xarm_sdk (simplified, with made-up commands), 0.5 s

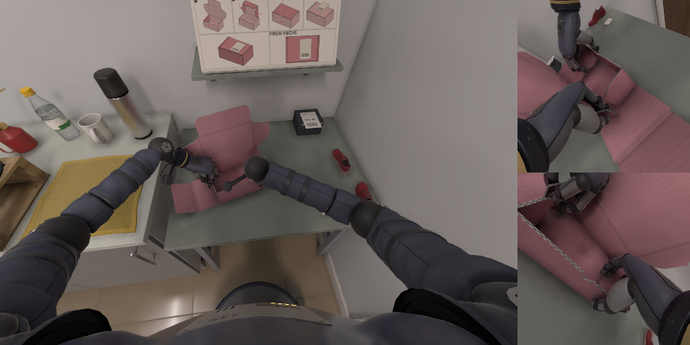R 547 -19 49, 7 -28 -96, 92 38 -4, 52, tips 16 14 125, 23 80 125, 6 81 126, -10 40 66, -21 39 59. L 547 169 38, 4 -1 -100, -9 100 -1, 0, tips 13 -37 123, 23 -48 125, 5 -50 123, -10 -43 54, -22 -42 51. Base. Head -3 54. Camera 115 -5 673, 59 -3 -81, -5 -100 0
right.set_servo_cartesian([547.2, -19.4, 49.2, -177.4, 16.7, 113.3])
right.set_gripper_position(458)
right.move_thumb(15.9, 13.7, 124.5)
right.move_index(23.3, 79.9, 125.2)
right.move_middle(6.5, 80.9, 125.6)
right.move_ring(-9.6, 40.5, 66.4)
right.move_little(-21.5, 39.0, 59.3)
left.set_servo_cartesian([547.3, 168.8, 38.4, -179.4, 2.2, -174.5])
left.set_gripper_position(0)
left.move_thumb(12.8, -37.4, 123.4)
left.move_index(23.1, -48.1, 125.0)
left.move_middle(5.2, -49.7, 123.0)
left.move_ring(-10.3, -43.2, 53.9)
left.move_little(-22.2, -42.0, 50.9)
base.move(0.0, 0.0, 0.0)
head.move(-3.0, 54.0)

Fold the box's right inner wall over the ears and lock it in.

right.set_servo_cartesian([557.8, -34.6, 41.7, -174.0, 21.6, 114.2])
right.set_gripper_position(426)
right.move_thumb(14.1, 16.3, 124.6)
right.move_index(23.3, 80.1, 125.2)
right.move_middle(6.2, 79.4, 124.6)
right.move_ring(-9.7, 40.5, 66.5)
right.move_little(-21.3, 38.9, 59.3)
left.set_servo_cartesian([545.6, 173.1, 13.4, -179.9, 0.3, -174.6])
left.move_thumb(18.9, -69.9, 107.3)
left.move_index(18.5, -32.3, 117.1)
left.move_middle(4.7, -37.8, 116.6)
left.move_ring(-10.5, -42.5, 55.9)
left.move_little(-21.5, -41.6, 51.0)
head.move(-3.1, 54.1)
